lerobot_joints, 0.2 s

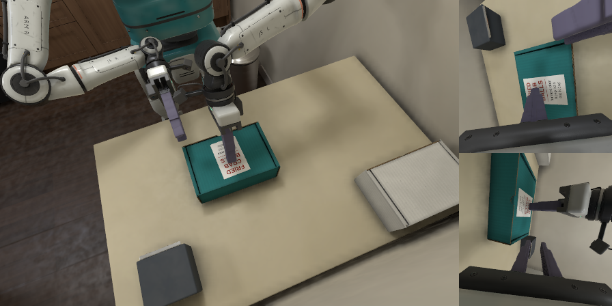R joints 59 27 -113 126 -27 -105 15, 456 -80 945, 97 1 -24, 24 0 97, 27. L joints 81 19 -96 95 56 -74 -8, 543 28 899, 43 -5 -90, -90 -1 -43, 0. Torso joints 403. Camera 806 -36 1471, -43 10 -90, 33 94 -5
{"right_j1.pos": 59.0, "right_j2.pos": 26.7, "right_j3.pos": -113.1, "right_j4.pos": 126.2, "right_j5.pos": -27.2, "right_j6.pos": -105.3, "right_j7.pos": 14.7, "right_grip.pos": 21, "left_j1.pos": 80.6, "left_j2.pos": 19.2, "left_j3.pos": -95.7, "left_j4.pos": 94.6, "left_j5.pos": 55.6, "left_j6.pos": -74.3, "left_j7.pos": -8.4, "left_grip.pos": 0, "t1.pos": 403.1}

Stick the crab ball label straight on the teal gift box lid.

{"right_j1.pos": 61.0, "right_j2.pos": 32.1, "right_j3.pos": -113.5, "right_j4.pos": 130.2, "right_j5.pos": -27.0, "right_j6.pos": -104.0, "right_j7.pos": 14.8, "right_grip.pos": 52, "left_j1.pos": 79.6, "left_j2.pos": 19.3, "left_j3.pos": -96.3, "left_j4.pos": 94.8, "left_j5.pos": 54.6, "left_j6.pos": -73.7, "left_j7.pos": -7.8, "left_grip.pos": 0, "t1.pos": 402.5}
